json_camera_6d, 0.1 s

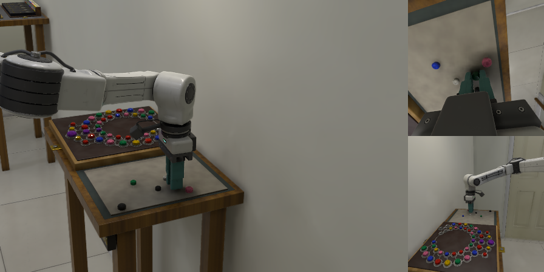R -69 106 1204, -4 92 40, 40 38 -84, 17. Base. Camera 600, 4 -92 -40
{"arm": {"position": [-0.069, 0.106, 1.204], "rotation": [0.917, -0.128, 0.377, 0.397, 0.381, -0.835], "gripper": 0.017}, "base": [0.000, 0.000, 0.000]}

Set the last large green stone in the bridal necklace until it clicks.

{"arm": {"position": [-0.070, 0.090, 1.203], "rotation": [0.917, -0.128, 0.377, 0.397, 0.381, -0.835], "gripper": 0.000}, "base": [0.000, 0.000, 0.000]}
